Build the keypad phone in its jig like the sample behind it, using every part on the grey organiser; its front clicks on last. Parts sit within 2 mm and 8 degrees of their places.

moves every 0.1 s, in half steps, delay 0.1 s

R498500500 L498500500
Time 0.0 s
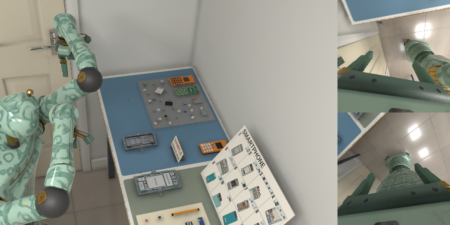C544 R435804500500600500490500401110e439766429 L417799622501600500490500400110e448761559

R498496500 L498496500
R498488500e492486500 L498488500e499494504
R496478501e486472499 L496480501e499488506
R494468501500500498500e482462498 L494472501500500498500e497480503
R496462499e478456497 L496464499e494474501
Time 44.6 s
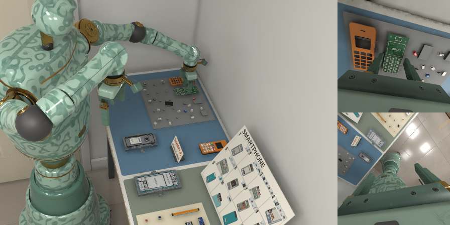C544 R475742500500600500469500405110e431703445 L551862669500600498527498404056e484779665

L498508498
L500504500
hold
hold
L500500500500500498492
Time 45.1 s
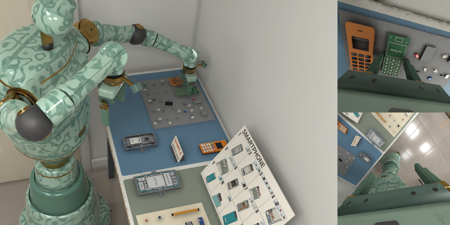C544 R475742500500600500469500405110e431703445 L551864669500600498527498404056e485780665

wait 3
L498500500500500500496
hold
hold
L500492500
L498484498
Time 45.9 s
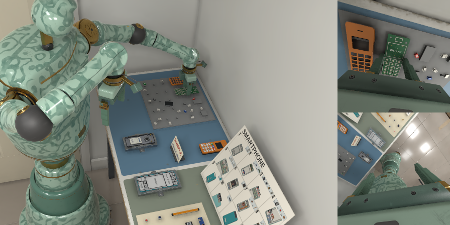C544 R475742500500600500469500405110e431703445 L551863669501600498527498404051e484779665

L492476488
L481470475
L463464455
L446462432
L432472412
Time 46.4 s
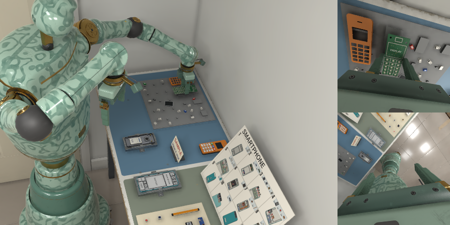C544 R475742500500600500469500405110e431703445 L543855659501600499527499404051e477771674

L424488402
L421498398
L419500395
L419500397500500502500
L419498395
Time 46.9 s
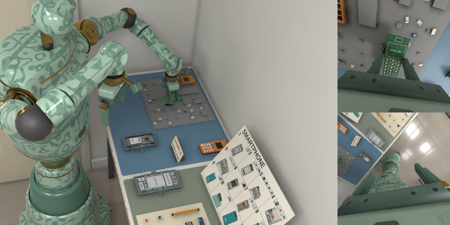C544 R475742500500600500469500405110e431703445 L523853635501600499527499404051e473768678

L421500396500500502500
L421500396
L423500398e524540469
L424500402500500502500
L437498418
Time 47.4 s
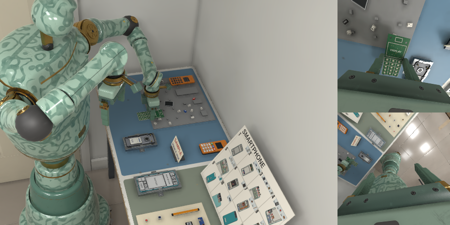C544 R475742500500600500469500405110e431703445 L502854607500600500527500404051e478779670

L451500437
L468506460
L481510477
L490508490
L495506495
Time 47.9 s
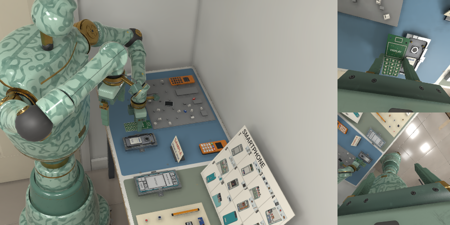C544 R475742500500600500469500405110e431703445 L491855594499600500527500404051e481786664

hold
hold
hold
hold
L500500500
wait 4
L502500492
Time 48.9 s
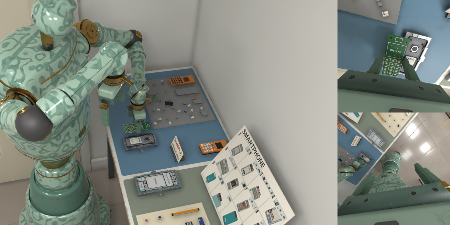C544 R475742500500600500469500405110e431703445 L491856593499600500527500404051e481787664

L504500482
L510502467
L514506458
L512510456
L511512461
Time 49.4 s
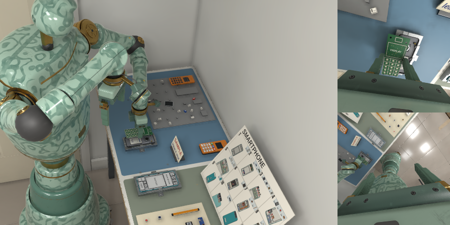C544 R475742500500600500469500405110e431703445 L494857584499600500527500404051e485792655

L508508473498500500500
L504504484
L502502492
L500502498
L500504500
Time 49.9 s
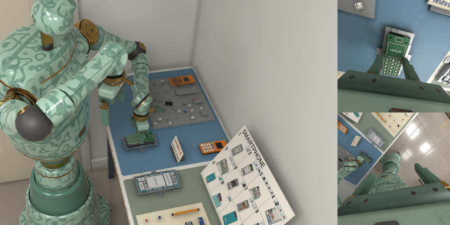C544 R475742500500600500469500405110e431703445 L495859580499600499527499404051e486794652

L500508500
L500508500
L498504500
L498504500
hold
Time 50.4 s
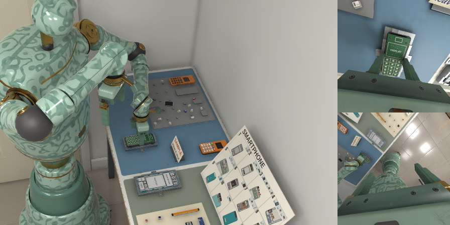C544 R475742500500600500469500405110e431703445 L495861580499600499527499404051e485795651

L500502500
L500500500
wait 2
L500500500500500500510
L500500500500500500505
hold
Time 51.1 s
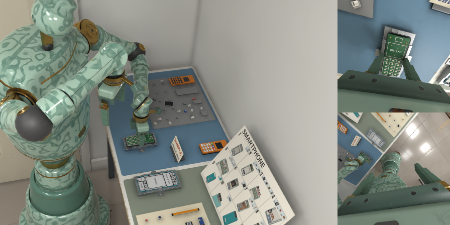C544 R475742500500600500469500405110e431703445 L495861580499600499527499404060e485795651

hold
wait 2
L500492500
L500484502500502500500
L501476513500504500500
L506472528500510502500
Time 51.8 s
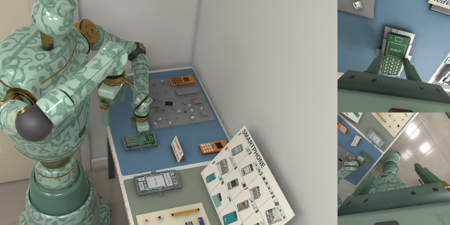C544 R475742500500600500469500405110e431703445 L496858581499600499526499403056e486793652

L511472552499518506500
L514478573499524506465
L518488592500530508500
L519496605500536508500
L522500610500538508500
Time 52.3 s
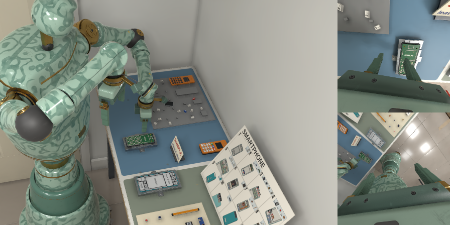C544 R475742500500600500469500405110e431703445 L499853599493600499505499400056e480780669

L523500612502538511500
L521498612502538511500
L521498614502538509500
L521500612505538507500
L521502605505538507500
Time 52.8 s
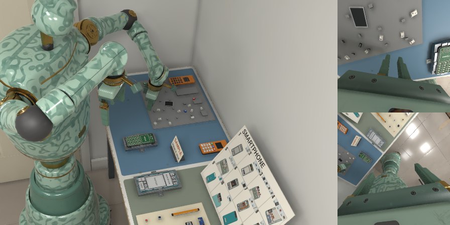C544 R475742500500600500469500405110e431703444 L506853633485599505466499406021e472766679

L518508590503532507500
L513516569503524505500
L508518545503516503500
L504514526502510502500
L501508513
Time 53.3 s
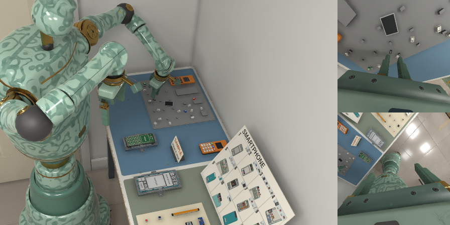C544 R475742500500600500469500405110e431703445 L510857650482598509447498415021e470764681

L501506506
hold
hold
hold
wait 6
L498508500502500500490
